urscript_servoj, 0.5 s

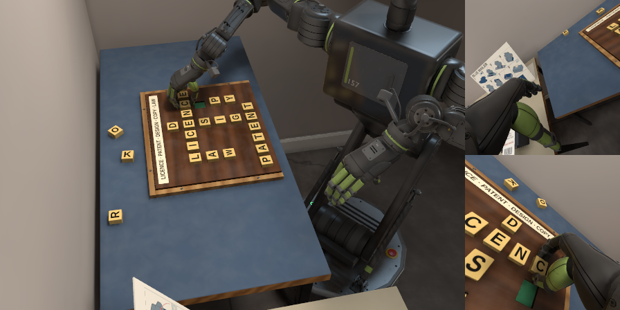R joints 99 117 -116 127 43 -57 62, 291 -522 33, 0 0 -100, 80 -60 0, 29, tips 15 25 124, 24 69 125, 7 69 125, -10 42 56, -22 42 51. L joints 99 58 -78 131 79 -74 46, 402 141 221, 1 0 -100, -87 50 -1, 96, tips 15 12 123, 21 -106 124, 4 -106 125, -13 -107 122, -28 -104 102. Torso joints 364. Base. Camera 1100 395 1016, -53 -46 -71, -66 75 0
servoj([1.7330, 2.0436, -2.0256, 2.2082, 0.7471, -0.9919, 1.0819]) # right
rq_move(178) # right
set_thumb([0.015, 0.025, 0.124]) # right
set_index([0.024, 0.069, 0.125]) # right
set_middle([0.007, 0.069, 0.125]) # right
set_ring([-0.010, 0.042, 0.056]) # right
set_little([-0.022, 0.042, 0.051]) # right
servoj([1.7206, 1.0119, -1.3695, 2.2789, 1.3824, -1.2983, 0.8000]) # left
rq_move(0) # left
set_thumb([0.015, 0.012, 0.123]) # left
set_index([0.021, -0.106, 0.124]) # left
set_middle([0.004, -0.106, 0.125]) # left
set_ring([-0.013, -0.107, 0.122]) # left
set_little([-0.028, -0.104, 0.102]) # left
set_torso([0.364])
set_base([0.000, 0.000, 0.0000])

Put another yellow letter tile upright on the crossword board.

servoj([1.7295, 2.0486, -2.0063, 2.2131, 0.7627, -1.0005, 1.0697]) # right
rq_move(164) # right
set_thumb([0.015, 0.022, 0.124]) # right
set_index([0.024, 0.073, 0.125]) # right
set_middle([0.006, 0.073, 0.125]) # right
set_ring([-0.010, 0.042, 0.057]) # right
set_base([0.000, 0.000, -0.0002])
